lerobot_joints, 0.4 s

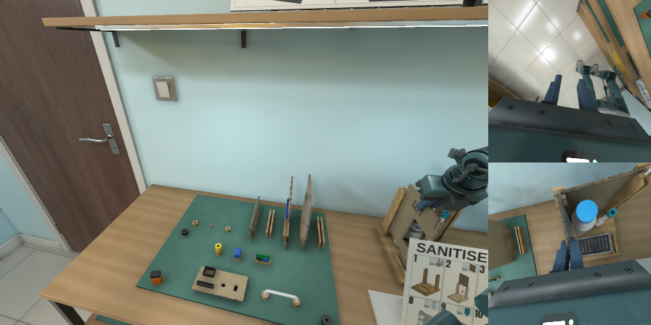R joints 97 112 -99 98 -103 65 24, 313 -665 229, 35 -25 -90, -57 -82 1, 5. L joints 143 82 -116 125 111 -108 44, 308 350 376, 0 0 -100, 0 -100 0, 31. Torso joints 448. Base. Head -24 30. Camera 112 -37 621, 79 -35 -50, -41 -91 0
{"right_j1.pos": 96.9, "right_j2.pos": 111.8, "right_j3.pos": -98.7, "right_j4.pos": 98.2, "right_j5.pos": -103.2, "right_j6.pos": 64.9, "right_j7.pos": 24.0, "right_grip.pos": 4, "left_j1.pos": 143.5, "left_j2.pos": 82.3, "left_j3.pos": -116.2, "left_j4.pos": 124.9, "left_j5.pos": 111.1, "left_j6.pos": -108.1, "left_j7.pos": 44.3, "left_grip.pos": 28, "t1.pos": 447.7, "forward.pos": 0.0, "left.pos": 0.0, "turn_left.pos": 0.0, "pan.pos": -24.0, "tilt.pos": 30.0}

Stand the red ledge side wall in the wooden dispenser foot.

{"right_j1.pos": 95.0, "right_j2.pos": 111.1, "right_j3.pos": -103.4, "right_j4.pos": 97.3, "right_j5.pos": -103.9, "right_j6.pos": 58.5, "right_j7.pos": 25.4, "right_grip.pos": 5, "left_j1.pos": 143.5, "left_j2.pos": 82.3, "left_j3.pos": -116.2, "left_j4.pos": 124.9, "left_j5.pos": 111.1, "left_j6.pos": -108.1, "left_j7.pos": 44.4, "left_grip.pos": 28, "t1.pos": 447.7, "forward.pos": -0.1, "left.pos": -0.1, "turn_left.pos": 0.0, "pan.pos": -23.9, "tilt.pos": 30.2}
